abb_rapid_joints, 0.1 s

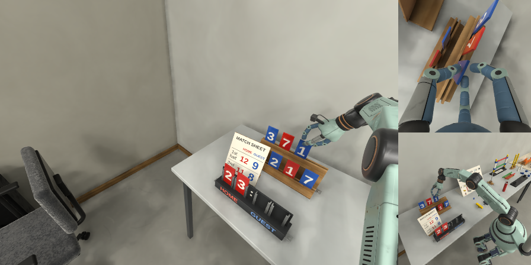R joints 48 43 53 41 72 1, 542 -405 191, 46 25 -85, 50 -86 2, 20, tips 0 -16 147, 17 10 146, -15 9 147. Torso joints 160. Base. Camera 67 190 667, 79 -18 -58, -23 -97 0
MoveAbsJ [47.7,43.2,53.1,40.9,72.1,1.3], vmax, fine, tool0;
g_MoveTo 20.1;
Set_thumb [0.0,-16.2,146.7];
Set_index [17.2,10.1,146.2];
Set_middle [-15.5,9.2,146.6];
Set_torso [159.9];
Set_base [0.0,0.0,0.0];

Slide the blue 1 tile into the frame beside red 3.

MoveAbsJ [47.6,43.4,53.7,41.0,71.4,0.8], vmax, fine, tool0;
g_MoveTo 12.1;
Set_thumb [0.0,-11.2,146.7];
Set_index [15.1,8.7,146.2];
Set_middle [-11.5,6.2,146.6];
